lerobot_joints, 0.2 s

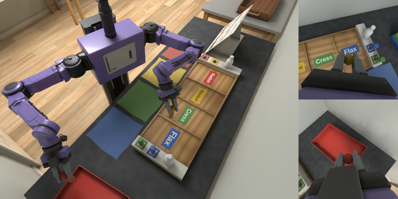R joints 90 93 100 111 -90 -77 61, 539 -504 1031, 64 -20 -74, -29 -96 1, 30. L joints 83 34 108 113 21 111 29, 539 57 1023, 57 -8 -81, -14 -99 1, 27. Torso joints 709. Base. Camera 864 -283 1800, -47 30 -83, 56 83 -3
{"right_j1.pos": 89.7, "right_j2.pos": 93.1, "right_j3.pos": 100.4, "right_j4.pos": 111.1, "right_j5.pos": -89.8, "right_j6.pos": -77.4, "right_j7.pos": 60.6, "right_grip.pos": 32, "left_j1.pos": 83.3, "left_j2.pos": 33.9, "left_j3.pos": 108.1, "left_j4.pos": 113.1, "left_j5.pos": 21.2, "left_j6.pos": 111.5, "left_j7.pos": 29.3, "left_grip.pos": 29, "t1.pos": 709.2, "forward.pos": 0.0, "left.pos": 0.0, "turn_left.pos": 0.0}

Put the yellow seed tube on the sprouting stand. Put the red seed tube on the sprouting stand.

{"right_j1.pos": 90.1, "right_j2.pos": 88.9, "right_j3.pos": 100.0, "right_j4.pos": 111.2, "right_j5.pos": -90.0, "right_j6.pos": -77.7, "right_j7.pos": 62.0, "right_grip.pos": 21, "left_j1.pos": 82.5, "left_j2.pos": 43.4, "left_j3.pos": 109.3, "left_j4.pos": 117.8, "left_j5.pos": 22.1, "left_j6.pos": 112.0, "left_j7.pos": 29.9, "left_grip.pos": 18, "t1.pos": 709.2, "forward.pos": 0.0, "left.pos": 0.0, "turn_left.pos": 0.0}
